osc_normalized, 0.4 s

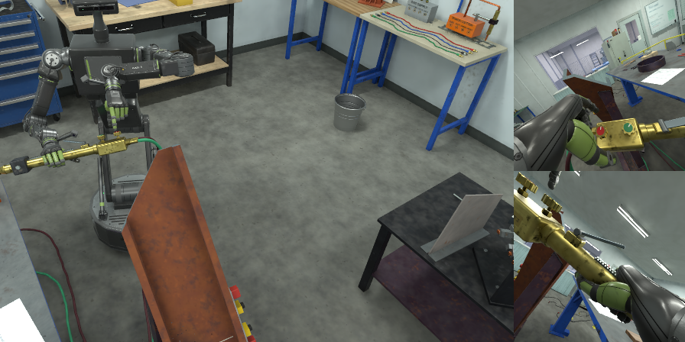R 634 -135 1040, 77 30 -57, 55 14 82, 0, tips 76 58 100, 20 33 82, 6 28 75, -8 25 73, -19 26 74. L 538 61 1176, 46 -10 -88, -86 -32 -41, 56, tips 15 2 124, 15 -95 126, 6 -43 74, -10 -40 66, -21 -39 60. Base. Camera 1972 313 2141, -74 18 -65, 18 98 6

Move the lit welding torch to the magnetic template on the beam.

[0.000, 0.003, 0.000, 0.000, 0.000, 0.000, 1.00, 0.000, 0.000, 0.000, 0.000, 0.000, 0.000, 0.000, 0.000, 0.000, 0.000, 0.000, 0.000, 0.000, 0.000, 0.000, 0.002, 0.172, -0.013, -0.084, -0.026, -0.360, -0.17, 0.000, 0.000, 0.000, 0.000, 0.000, 0.000, 0.000, 0.000, 0.000, 0.000, 0.000, 0.000, 0.000, 0.000, 0.000, 0.000, 0.000, 0.000]
